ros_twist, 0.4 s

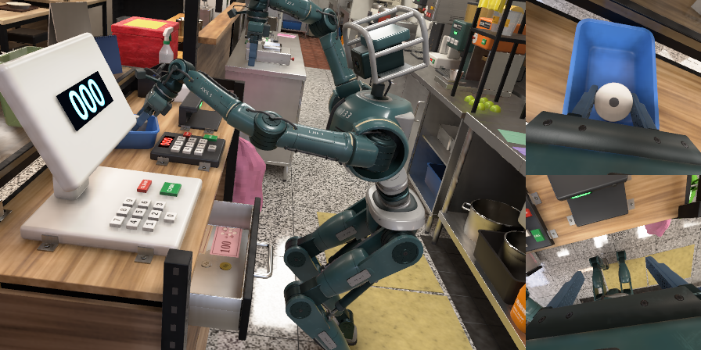R 430 -121 1160, 0 0 -100, 0 -100 0, 110. L 737 164 987, 60 10 -79, 17 -98 1, 55. Camera 372 1414 1466, -2 -90 -43, -99 -4 12

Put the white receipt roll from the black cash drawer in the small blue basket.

right_twist: {linear: {x: 0.000, y: 0.000, z: 0.000}, angular: {x: 0.00, y: 0.00, z: 0.00}}
right_gripper: {position: 0.110}
left_twist: {linear: {x: 0.002, y: 0.000, z: -0.021}, angular: {x: -0.01, y: 0.01, z: 0.00}}
left_gripper: {position: 0.068}
